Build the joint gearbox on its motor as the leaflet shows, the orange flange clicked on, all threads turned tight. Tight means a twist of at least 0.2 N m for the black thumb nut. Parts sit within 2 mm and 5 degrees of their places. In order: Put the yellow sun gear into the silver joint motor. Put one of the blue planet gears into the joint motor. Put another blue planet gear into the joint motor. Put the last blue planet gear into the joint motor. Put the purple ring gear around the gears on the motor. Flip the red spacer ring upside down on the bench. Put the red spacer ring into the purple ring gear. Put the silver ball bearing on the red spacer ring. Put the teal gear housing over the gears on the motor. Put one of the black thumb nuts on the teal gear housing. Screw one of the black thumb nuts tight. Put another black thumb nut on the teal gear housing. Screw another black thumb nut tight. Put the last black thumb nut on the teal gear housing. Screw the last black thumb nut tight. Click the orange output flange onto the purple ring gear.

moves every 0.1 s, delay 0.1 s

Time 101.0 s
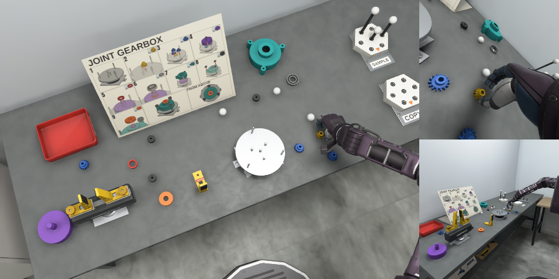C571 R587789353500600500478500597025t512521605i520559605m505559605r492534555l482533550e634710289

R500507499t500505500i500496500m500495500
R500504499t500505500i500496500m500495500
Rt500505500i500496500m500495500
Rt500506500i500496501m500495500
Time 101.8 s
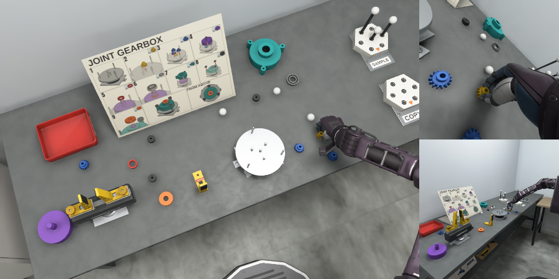C571 R587792353500600500478500597012t512527605i520551606m505552605r492534555l482533550e633713289

Rt501512498i499497499m500495499r500500497l501500498
R499495499t502512497i499496499m500494498
R499485499t501512496i499494498m500493497l501500498
R499473499500499500500t502512496i499492497r500500498l500500498e506482497
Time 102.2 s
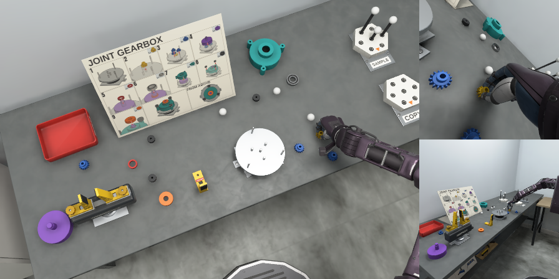C571 R587791353500600500478500598008t512530605i520553606m505550605r492533553l482533548e633712289

R498463498500497500500r500500498
R494455497500495500500r500500498l500500498
R488451495500494500500r500500498
R480450493500493500500t502513496m499494498r500500498l500501498
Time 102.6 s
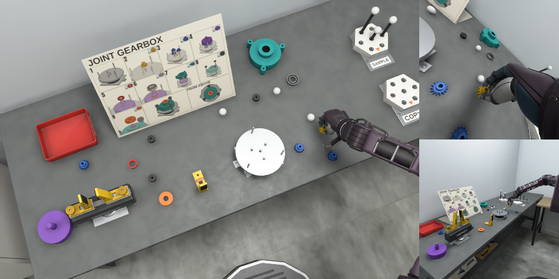C571 R586775353500600500473500596008t513530605i520552606m506550605r492533551l482533546e636705288

R469454489500493500500r500501498e495477501
R459464486500493500500e488480505
R452475484499493500500r500501499l500501499e480485510
R447485483499493500500e474489513
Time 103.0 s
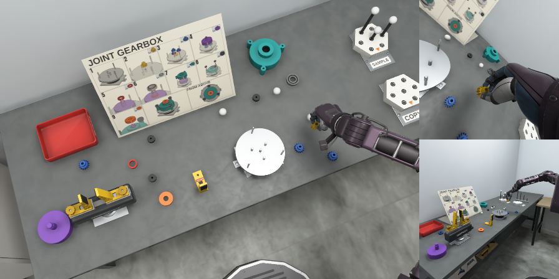C571 R573759348500600501464500593007t513530605i520552606m505549605r492534549l482534544e635696288

R445493482500493500500
R445498481500493500500i498492497r500501499l500501499
R446500481500493500500
R451504483500493500500e467500512
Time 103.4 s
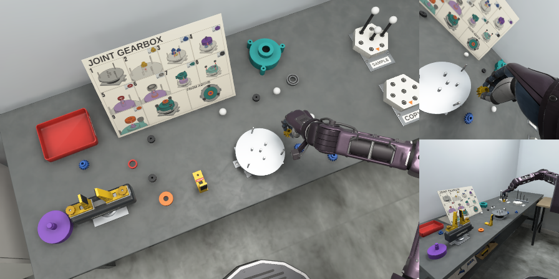C571 R552756341500600500455500589007t513530605i520552605m505549605r492535548l482535543e623693293

R457510486500493501500e470503510
R470516490500494501500m500496498r499501499
R484520494500496500500
R495517497500497500500
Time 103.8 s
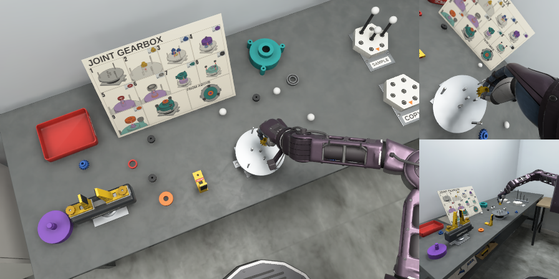C571 R537761336500600500447500585007t513530605i520552605m505549605r492536547l482536543e611694297

R499509498
hold
hold
R499499499
R499500499
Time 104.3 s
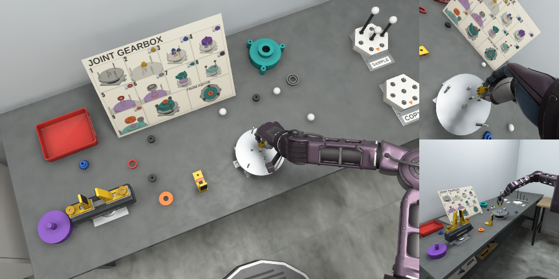C571 R536765336500600500446500584007t513530605i520552605m505549605r491536547l482536543e610697298

R500507498
R501514497
R501517497
R500515497
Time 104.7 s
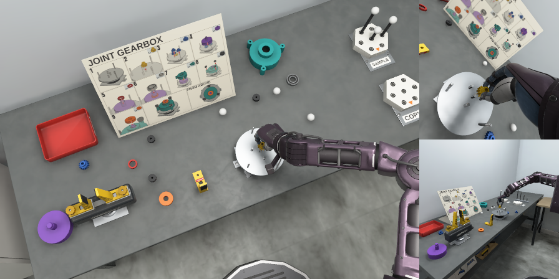C571 R536768336500600500446500584007t513530605i520552605m505549605r491536547l482536543e610699298

R499512498
R499509498
R499505499
R500503499
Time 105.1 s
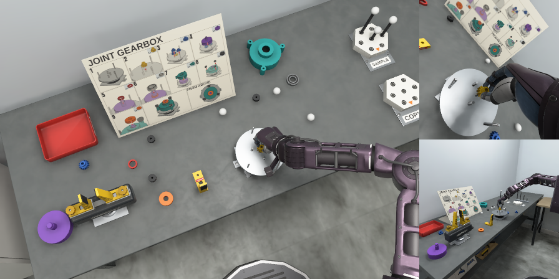C571 R536773335500600499446500584007t513530605i520552605m505549605r491536547l482536543e609702298

R500502500
R499501500
R498501499
hold
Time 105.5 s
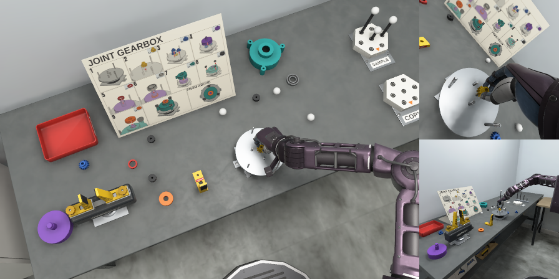C571 R536774336500600500446500584007t513530605i520552605m505549605r491536547l482536543e609703298

R500500497
R501500497
R501500499
R501501500t500512496i499492498
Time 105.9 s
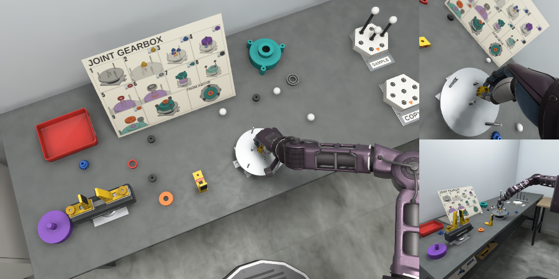C571 R537774335500600500446500584007t513531605i520553605m505549605r491536547l482536543e609704298

R500502499
R499502499
hold
R499500499t501512496i498491497m500495497
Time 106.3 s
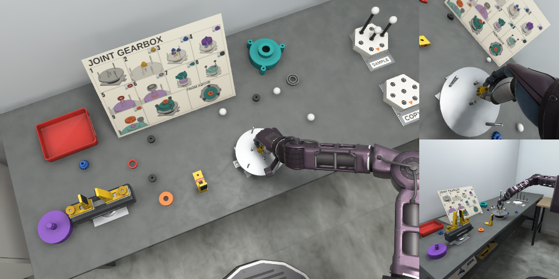C571 R537775335500600500446500584007t512531605i520552606m505549605r491536547l482536543e609704298

hold
hold
R499503499e499498500
R500507498
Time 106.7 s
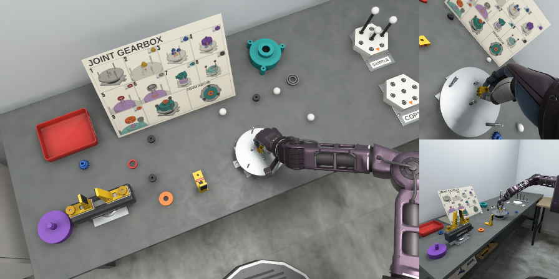C571 R536775335500600500446500584007t512531605i520552606m505549605r491536547l482536543e609704298

R500507499
R499506499
R499504499
R500503499
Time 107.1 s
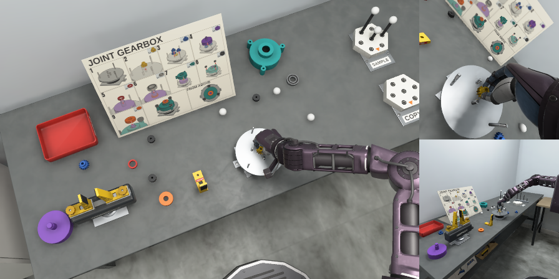C571 R536778335500600500446500584007t512530605i520552606m505549604r491536547l482536543e608705298

hold
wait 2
Rt502509497i499494498m500496498
Rt501503499i500498499m500499499
Rt500499500i500501500m500501500
